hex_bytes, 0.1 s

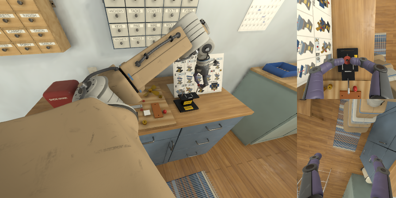R 327 266 -132, 0 100 0, -42 0 91, 126, tips 0 -74 146, 0 74 147. L 318 355 520, 24 97 6, 22 1 -97, 12, tips 0 16 131, 0 -13 131. Base. Head 65 42. Camera 521, 0 67 74, 100 0 0

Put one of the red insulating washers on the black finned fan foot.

8008008008008008000008008008008008008007F67FF81E800800800FFF800800800800800800800800800800800
